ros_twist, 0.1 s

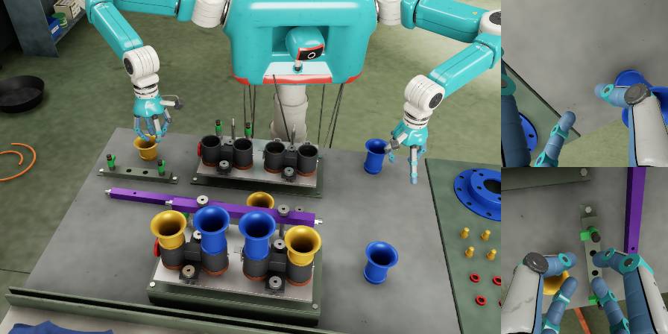R 370 -424 144, 11 2 -99, 47 -88 4, 27, tips 0 -20 123, 21 0 123, 0 20 123, -20 0 123. L 450 251 111, -1 0 -100, 0 -100 0, 34, tips 0 24 123, 96 0 109, 0 -23 123, -96 0 109. Base. Camera 1316 -193 916, -72 3 -69, 3 100 0

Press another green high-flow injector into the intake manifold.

right_twist: {linear: {x: 0.008, y: -0.237, z: -0.038}, angular: {x: -0.03, y: 0.23, z: 0.15}}
right_gripper: {position: 0.027}
right_thumb: {thumb_x: 0.000, thumb_y: 0.000, thumb_z: 0.000}
right_index: {index_x: 0.000, index_y: 0.000, index_z: 0.000}
right_middle: {middle_x: 0.000, middle_y: 0.000, middle_z: 0.000}
right_ring: {ring_x: 0.000, ring_y: 0.000, ring_z: 0.000}
left_twist: {linear: {x: 0.000, y: 0.000, z: 0.000}, angular: {x: 0.00, y: 0.00, z: 0.00}}
left_gripper: {position: 0.034}
left_thumb: {thumb_x: 0.000, thumb_y: 0.000, thumb_z: 0.000}
left_index: {index_x: 0.000, index_y: 0.000, index_z: 0.000}
left_middle: {middle_x: 0.000, middle_y: 0.000, middle_z: 0.000}
left_ring: {ring_x: 0.000, ring_y: 0.000, ring_z: 0.000}
cmd_vel: {linear: {x: 0.000, y: 0.000}, angular: {z: 0.00}}
